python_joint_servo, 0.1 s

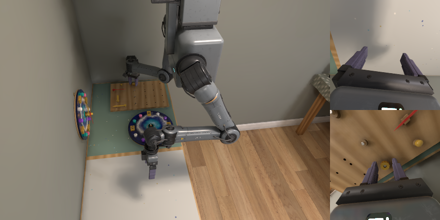R joints 1 -4 40 88 53 -85 27, 284 -499 36, 0 1 -100, 86 -50 0, 41. L joints -37 10 6 135 11 -94 -6, 246 348 171, 9 18 -98, -7 98 18, 94. Torso joints 773. Base. Camera 296 986 1233, -13 -69 -71, -99 15 3
right.servo_j([0.024, -0.069, 0.704, 1.545, 0.924, -1.490, 0.470])
right.gripper.move(0.041)
left.servo_j([-0.639, 0.173, 0.101, 2.353, 0.197, -1.635, -0.099])
left.gripper.move(0.094)
torso.move(0.773)
base.move(0.000, 0.000, 0.000)

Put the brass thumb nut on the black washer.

right.gripper.move(0.001)
